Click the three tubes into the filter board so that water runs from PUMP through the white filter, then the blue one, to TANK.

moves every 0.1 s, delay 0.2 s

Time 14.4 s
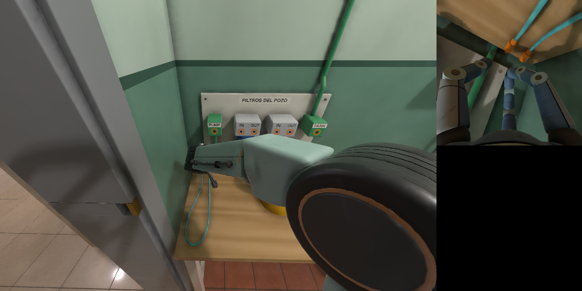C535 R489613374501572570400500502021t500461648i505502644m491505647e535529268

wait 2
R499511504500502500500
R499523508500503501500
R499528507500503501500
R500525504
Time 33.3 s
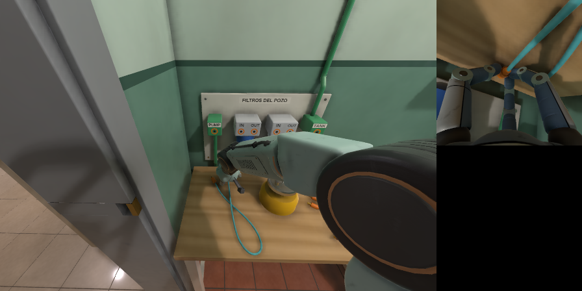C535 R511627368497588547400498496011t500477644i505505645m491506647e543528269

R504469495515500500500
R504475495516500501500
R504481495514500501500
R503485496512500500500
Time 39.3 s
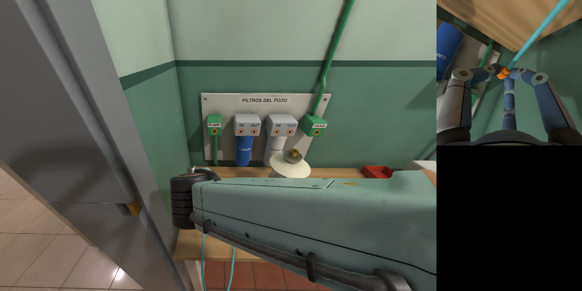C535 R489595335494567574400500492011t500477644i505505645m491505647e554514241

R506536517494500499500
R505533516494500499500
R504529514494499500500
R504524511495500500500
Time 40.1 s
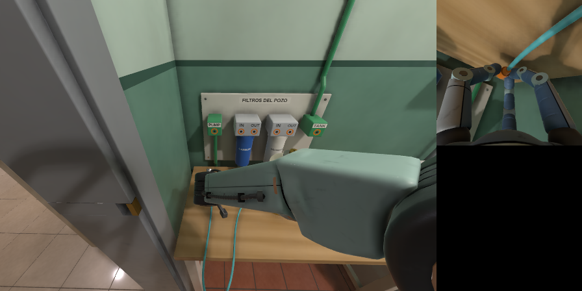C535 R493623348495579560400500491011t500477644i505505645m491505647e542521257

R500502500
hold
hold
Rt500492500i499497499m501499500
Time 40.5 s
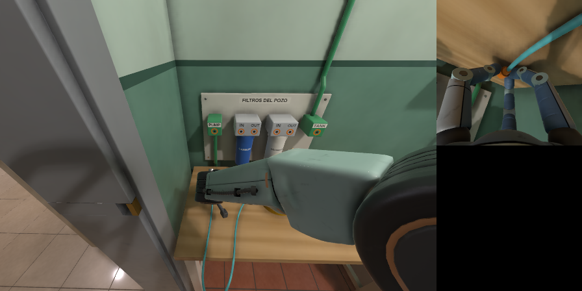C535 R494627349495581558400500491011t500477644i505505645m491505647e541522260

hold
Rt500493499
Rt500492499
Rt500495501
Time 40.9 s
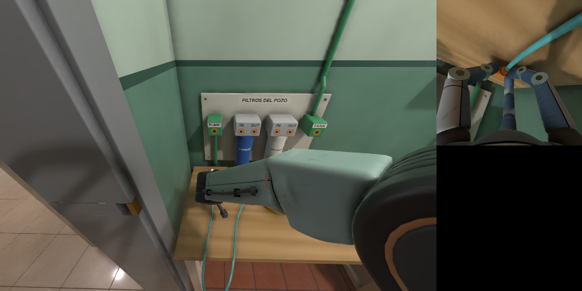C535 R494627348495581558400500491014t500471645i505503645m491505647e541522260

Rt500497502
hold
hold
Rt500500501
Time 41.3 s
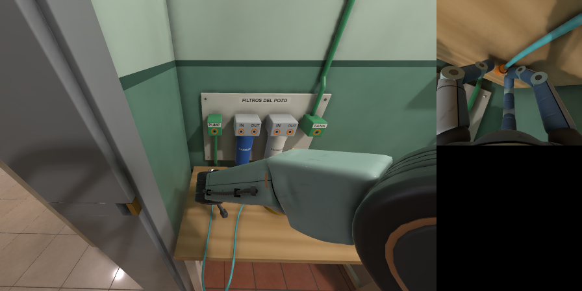C535 R494627348495581558400500491018t500465646i505502644m491505647e541522260

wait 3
R501488500500501500500
R504475499501503500500
R512465497502508500500
R519462495503514500500
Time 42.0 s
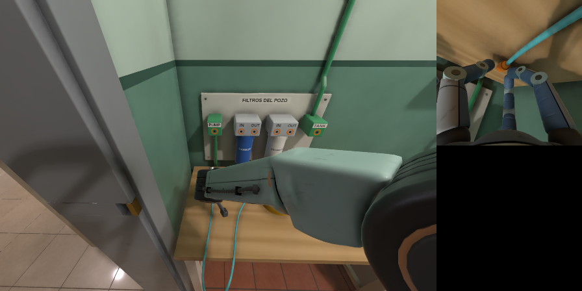C535 R494623348495581559400500492018t500465646i505502644m491505647e542521259

R527462493504519500500
R534466491505522500500
R538473491505524499500
R538482491505525499500
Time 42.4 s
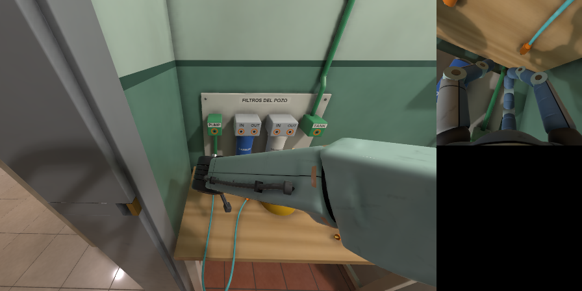C535 R504607346509578562401499515018t500465646i505502644m491505647e548517250

R537495491505525498500
R534507492504522498500
R525519495503516498500
R517526497502510498500
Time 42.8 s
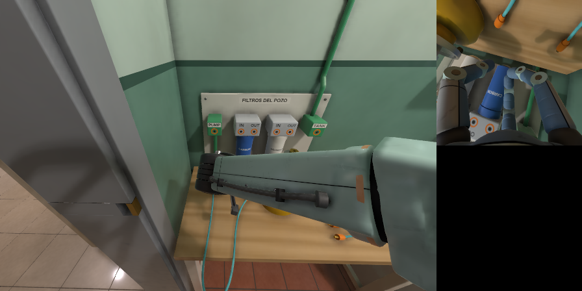C535 R521601342532573561412498548018t500465647i505502644m491505647e551515245

R508526498
R503521499
R501512499
hold
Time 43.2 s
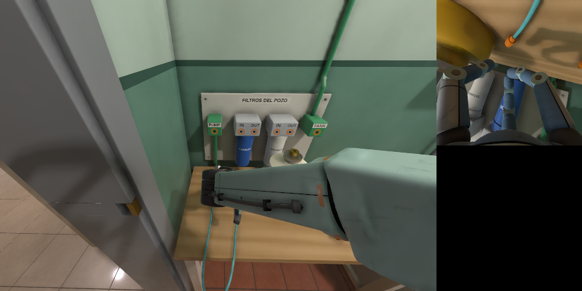C535 R527611340540571558419498558018t500465647i505502644m491505647e549517249

hold
hold
R503506504494502504500
R506512508488503507500
R506516509487503509500
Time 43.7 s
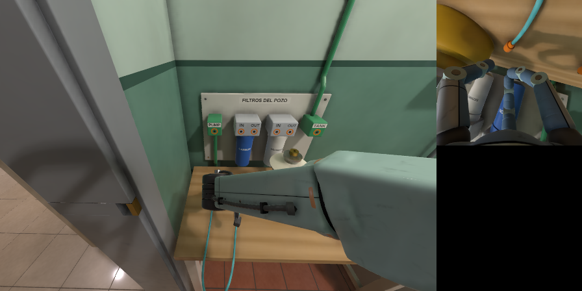C535 R528613340540571558419498558018t500465647i505502644m491505647e548517251

R504518507488503509500
R503518504493501505500
R502518503497500502500
R501515501
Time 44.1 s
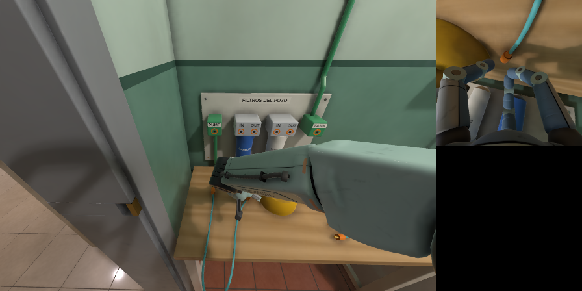C535 R530620343534584542422500562018t500465647i505502644m491505647e547519255

R500511500
hold
hold
R500500500
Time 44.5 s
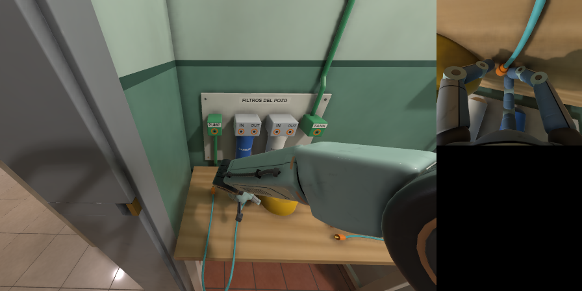C535 R530627344532586540422500562018t500465647i505502644m491505647e546521258

hold
hold
R499501500
R498501501
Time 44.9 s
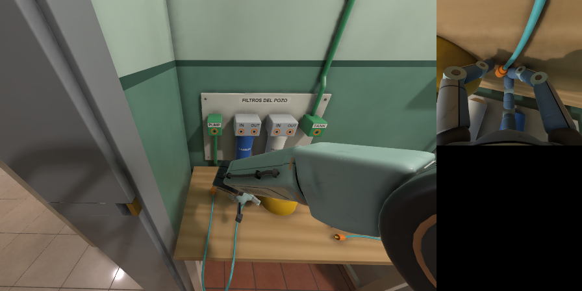C535 R530627344532586540422500562018t500465647i505502644m491505647e546521259

R498501501
hold
hold
Rt500509500
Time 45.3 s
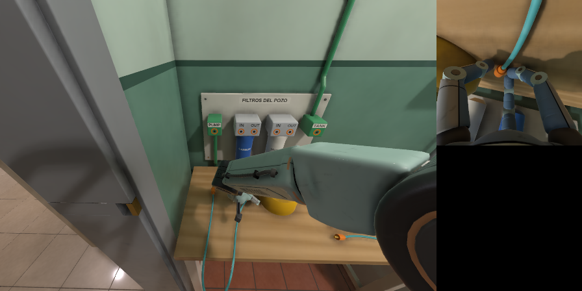C535 R529627344532586540422500562019t500464647i505502644m491505647e545521259

Rt500504503
hold
hold
hold
hold
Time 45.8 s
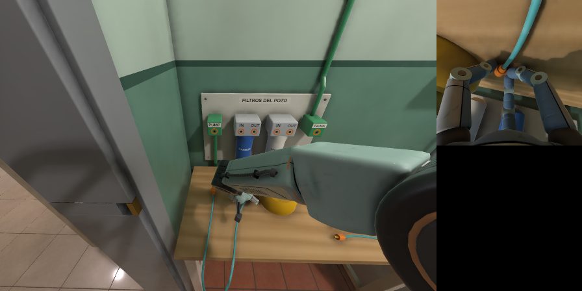C535 R529627344533586540422501563016t500468649i505502644m491505647e545521259

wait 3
Rt500491499
Rt500492499
Rt500492499
Rt500489500
Rt500488501
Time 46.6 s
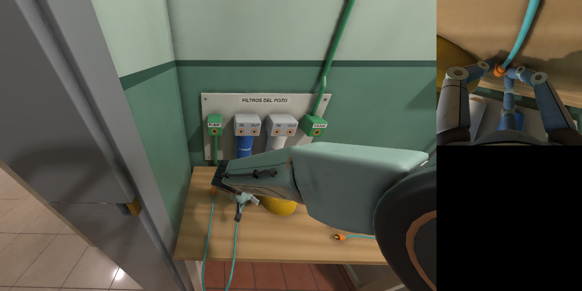C535 R529627344533586540422501562019t500464648i505502644m491505647e545521259

Rt500488502
Rt500494503
Rt500500503
Rt500507502
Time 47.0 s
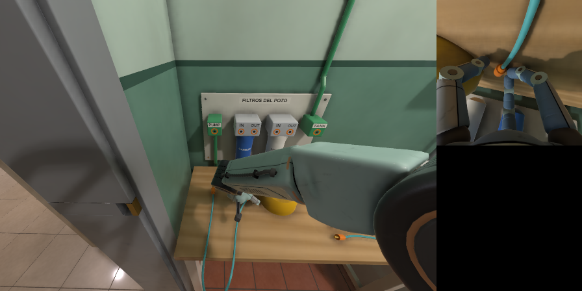C535 R529627344533586540422501562025t500455649i505502644m491505647e545521259

Rt500512500
Rt500515498
Rt500512498
Rt500506498
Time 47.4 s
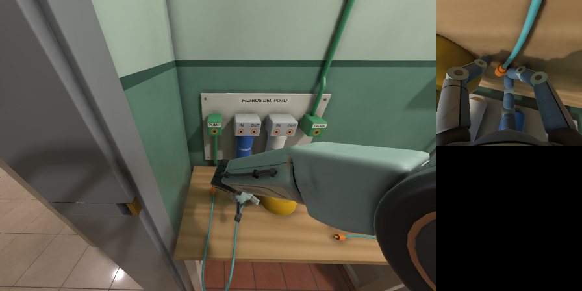C535 R529626344533586540422501563021t500460651i505502644m491505647e545521259

R500502501t500498498
R500501501t500495498
Rt500494498
Rt500490499
Rt500496501
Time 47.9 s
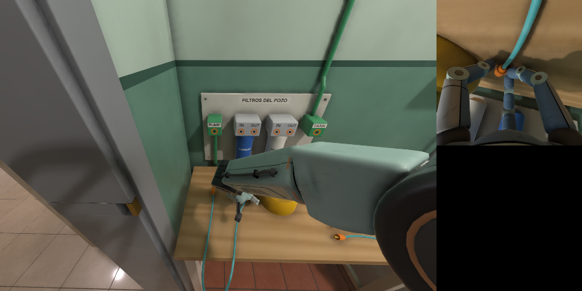C535 R530627344533586540422501562018t500465648i505502644m491505647e545521259

Rt500503501
Rt500511500
Rt500505503
Rt500513499
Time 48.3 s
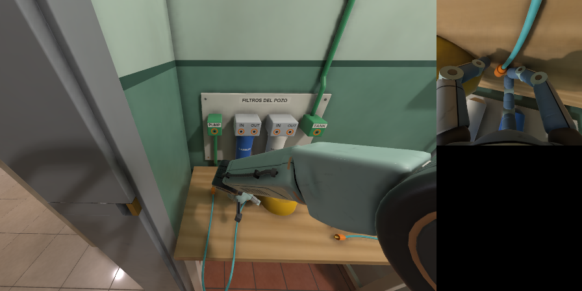C535 R530627344532586540422500562022t500458648i505502644m491505647e545521259

Rt500517496
Rt500518494
Rt500511495
Ri498495498
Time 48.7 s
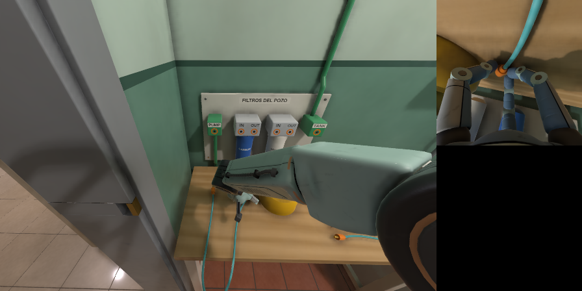C535 R530627344532586540422500562013t500473647i505502644m491505647e545521259

Rt500506497
Rm501497498
Ri497494497m502496497
Rt500506498m502496497
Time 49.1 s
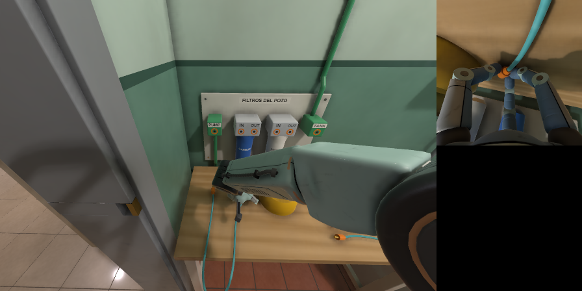C535 R530627344532586540422500562012t500477645i505505645m491506647e545521259

Rm503496498
hold
R500498500
R500487500501500499500
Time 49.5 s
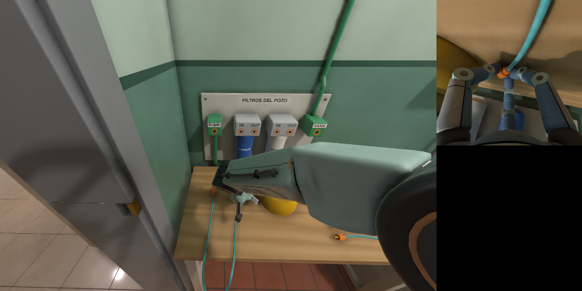C535 R530627344532586540422500562011t500476646i505505645m491505646e545521259

R499474500503500497500
R499464499509499494500
R500461499515498490500
R500462499518496489500
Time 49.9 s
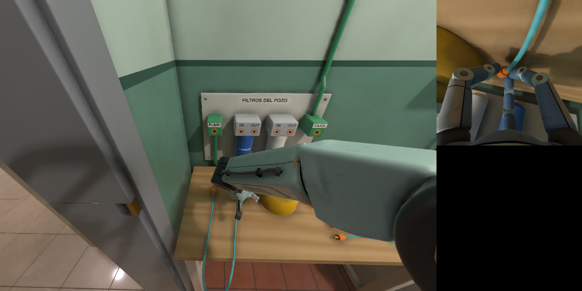C535 R529621344534584542422500562011t500476646i505505645m491504646e546520256

R500464500519495489500
R500462501520493490500
R500459502518491492500
R502454502512488496500
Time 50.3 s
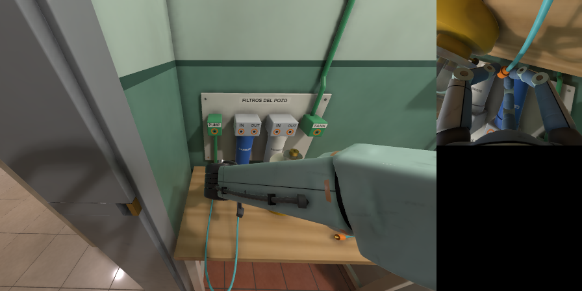C535 R530604344542565563418497558011t500476646i505505645m491504646e550516248

R504451503506486501500
R504457504499487504500
R504465505494487506500
R503474505492488506500
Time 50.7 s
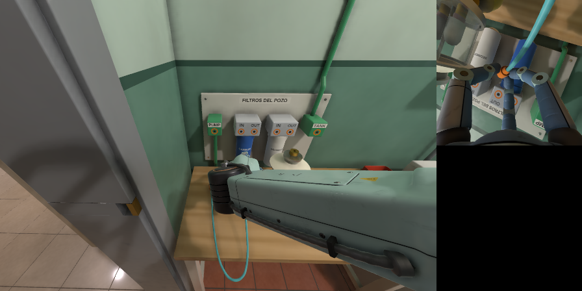C535 R530584346533549580410492542011t500476646i505505645m491504646e559513236

R504478504493490506500
R504483504494491505500
R504485504495491504500
R504487504496491503500
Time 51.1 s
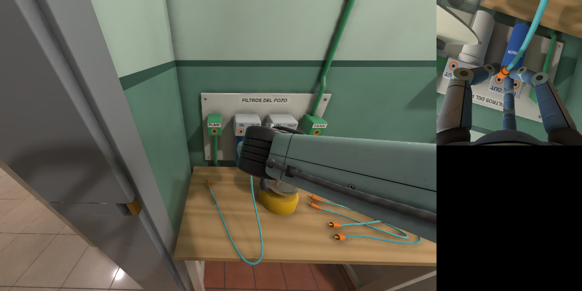C535 R531572348514560579405487527011t500476646i505505645m491504646e564512225

R505490505497491503500
R506494505498491502500
R507494505499491502500
R507496505499492502500
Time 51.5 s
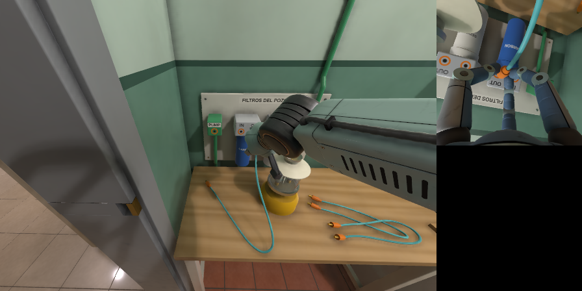C535 R533567350501565576403483515011t500476646i505505645m491504646e562511222

R508497505499494502500
R509498505500495501500
R509499505500495501500
R511498506
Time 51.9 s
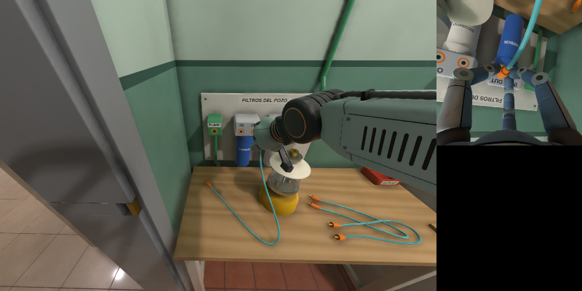C535 R535565352490566574402480504011t500476646i505505645m491504646e560511221

R512497507499499500500
R508498504
hold
R500500500
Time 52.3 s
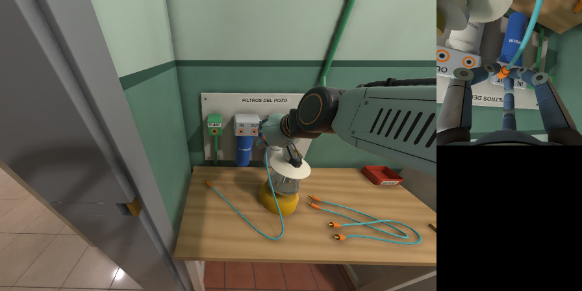C535 R540564354486566574402479500011t500476646i505505645m491504646e557511222

hold
hold
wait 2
R508500499
R516501498499500500500
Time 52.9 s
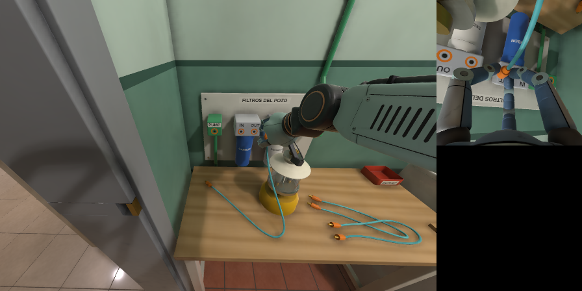C535 R541564355486566573402479500011t500476646i505505645m491504646e557511223

R521502499498500498500
R522503502496500495500
R520505507494501492500
R518506512492502490500
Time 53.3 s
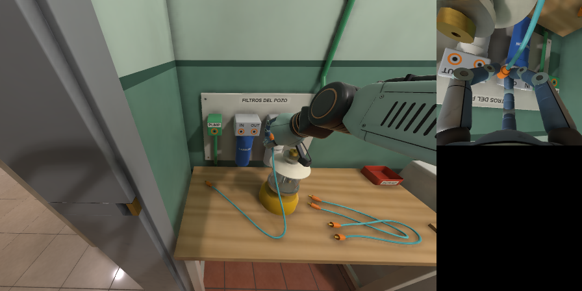C535 R546564354486567573402480500011t500476646i505505645m491504646e556511223

R514506515492502489500
R508506515494502490500
R504504513497501494500
R502503510
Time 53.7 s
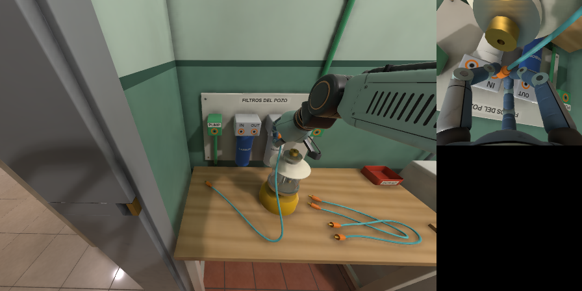C535 R554567358497576565400494503011t500476646i505505645m491504646e556512231

R501502506
hold
hold
hold
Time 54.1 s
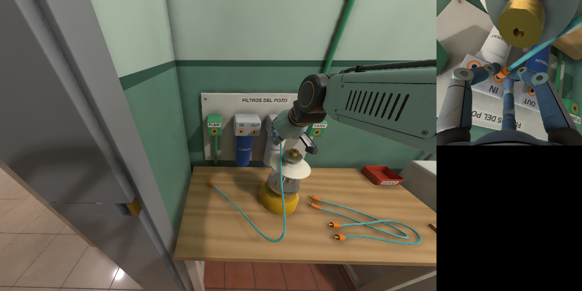C535 R555568363502578563400499504011t500476646i505505645m491504646e556513237

hold
hold
hold
hold
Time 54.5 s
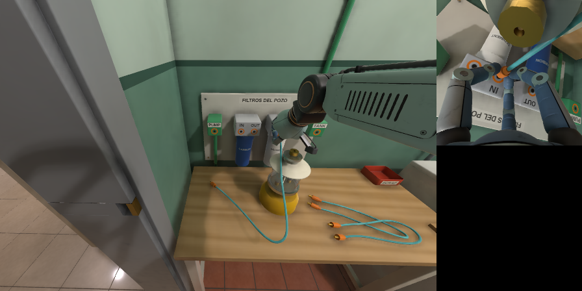C535 R555568363502578563400499504011t500476646i505505645m491504646e556513237

R500500499503496499500
R501499499506492498500
R501499500
R500500502
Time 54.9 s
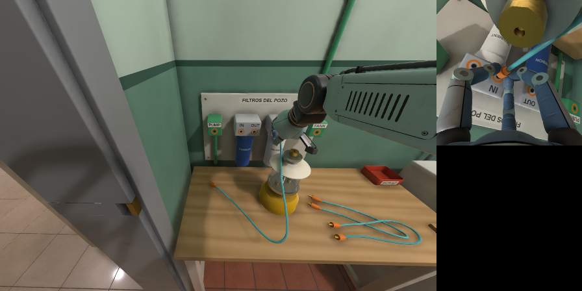C535 R555568363501577564400500502011t500476646i505505645m491504646e556513236

R499501504500499500500
R499500504
R500500503
R500500503
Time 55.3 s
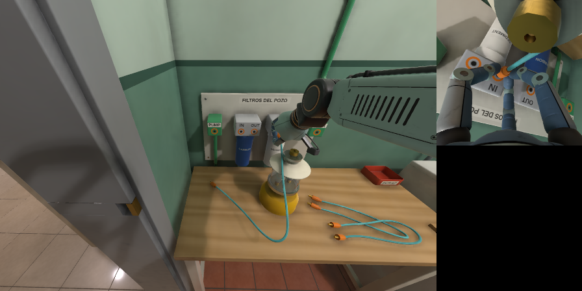C535 R555568364498574567400501496011t500476646i505505645m491504646e556513235

R500500503
R500500503
R500499503
R500499503
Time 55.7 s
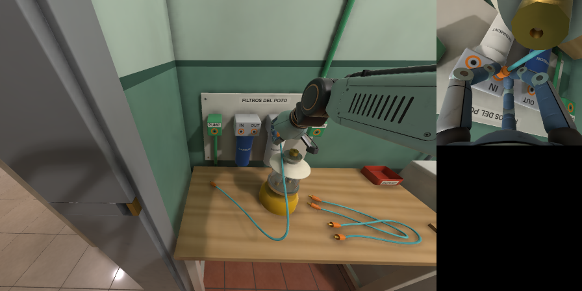C535 R555568365498574567400501496011t500476646i505505645m491504646e555513236

R501500504
R501500504
R500500505
R499500505
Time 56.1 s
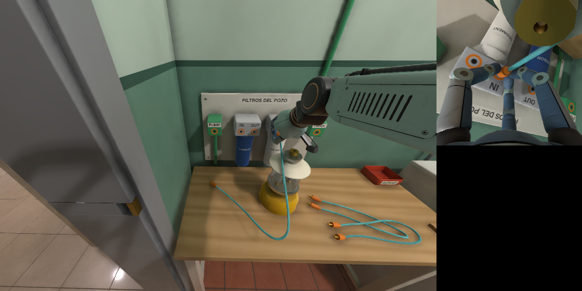C535 R556568365498574567400501496011t500477646i505505645m492504646e556513237

hold
R501500504
hold
R500500503
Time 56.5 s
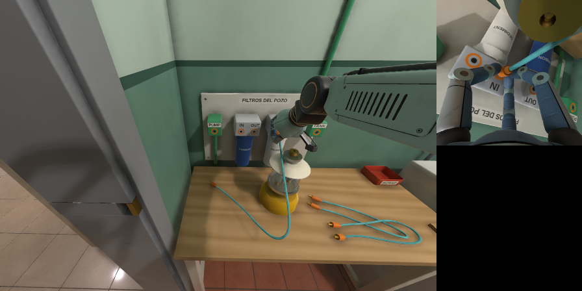C535 R555568366498574567400501496011t500477645i506505645m492504646e556513238

hold
hold
R501500503
R502500503
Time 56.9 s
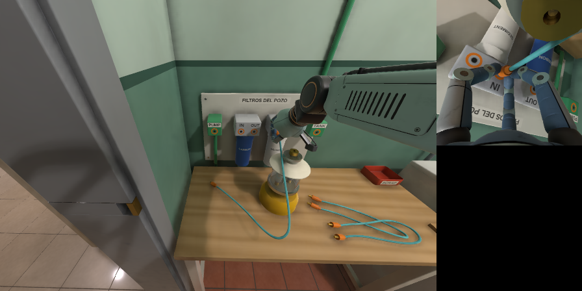C535 R555567367498574567400501496011t500477645i506505645m492504646e556513238

R501500504
R499500505
R499500505
R501500504
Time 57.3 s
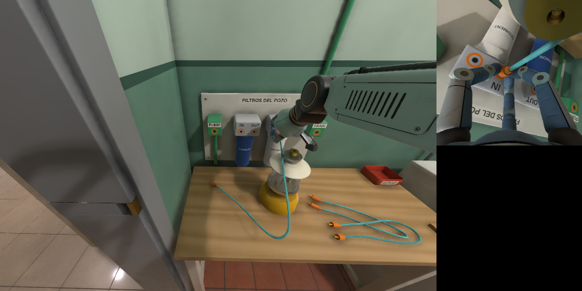C535 R556567367498574567400501496011t500477645i506506645m492504646e556513239

hold
hold
R500501503
hold
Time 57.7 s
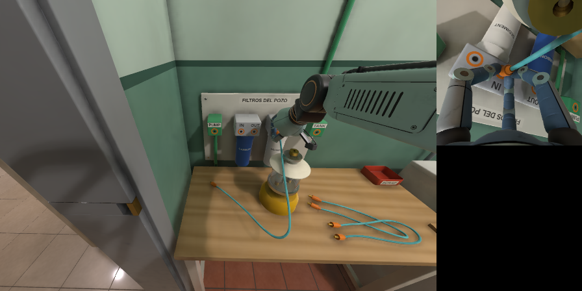C535 R556567368498574567400501496011t500477645i506506645m493504646e556513239

R501501503
R502501503
R501501504m498502502
R500501505i497495498m497502503
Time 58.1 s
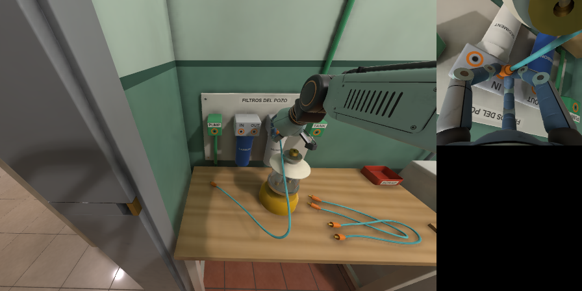C535 R556567368498574567400501496011t500477645i506506645m493504645e556513239

R500501506m496503503
Ri497496498m494503503
Rm491503503
Rm490502503
hold
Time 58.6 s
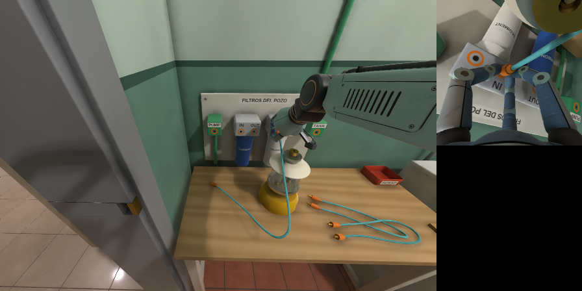C535 R556567368498574567400501496011t500478645i508506646m494505646e555514240

hold
Rt500492500i494493497m497502500
Rt500494498i495491496m496503500
Rt500494498i495490496m495503500
Rt500493500i494490495m493505502
Rt500496501i493491494m491507504
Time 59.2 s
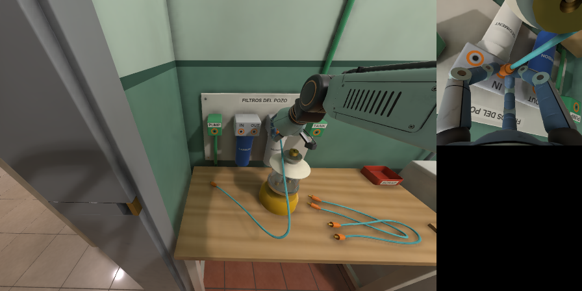C535 R556567368498574567400501496012t500473645i508505646m495504644e556514240

Rt500498502i492492494
Ri492493494m492507504
Ri491494494m492508504
Rt500501500i491495494
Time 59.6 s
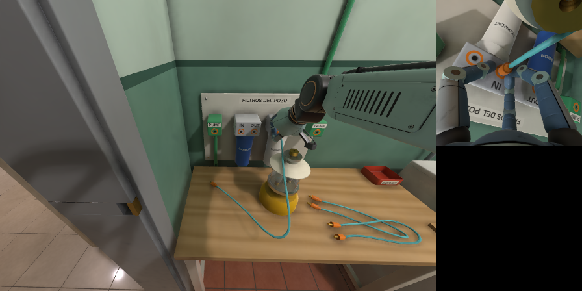C535 R556567368498574567400500496015t500468645i508503646m495504643e556514240

Ri490495494m493507504
Ri490496495m493503504
Rm495497503
Rm495493502
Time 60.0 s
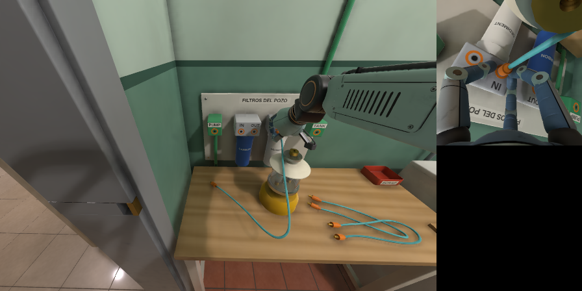C535 R556567369498574567400501496017t500469645i506503645m494509644e556514240

Rm497492501
R501501501496502500500i495498497m497492501
R500501498492503500500i497499499m497492501
R499501494490503500500i498500499m497492501
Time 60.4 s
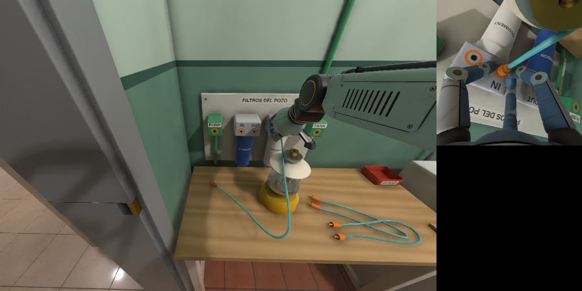C535 R555567368498574567400501496015t500469645i505502645m494507645e556514240

R500502491489502500500m497493500
R502501489489502501500m500497499
R503501489490503500500m503503498
R502501493494502500500i500499500m506506498
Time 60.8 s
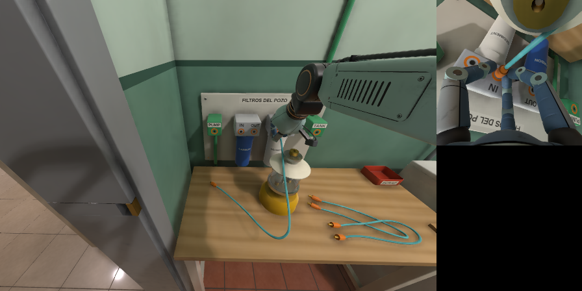C535 R555568365500583555400500499016t500469645i504503644m489501647e556514243

Rm506506497
R500500500499500500500t500499500m505504498
Rt500498501m501499500
R500500500m499496501
